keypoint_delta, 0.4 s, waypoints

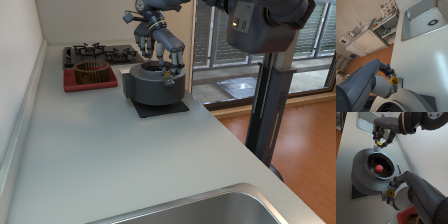R -70 282 1030, 0 100 0, -33 0 -94, 18, tips 15 29 124, 24 61 125, 6 64 125, -10 42 56, -22 41 51. L 6 282 809, 0 100 0, -78 0 63, 19, tips 15 -30 124, 24 -64 125, 6 -63 125, -10 -42 56, -22 -42 51. Base. Camera 454, 1 47 88, 100 -2 0

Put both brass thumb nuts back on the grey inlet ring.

R500504500495500486504500513t502521493i498490496m500491496r500500500l500500500 L500503500511501491489501510t502483495i498511496m500508497r500500500l501501501 B500500500
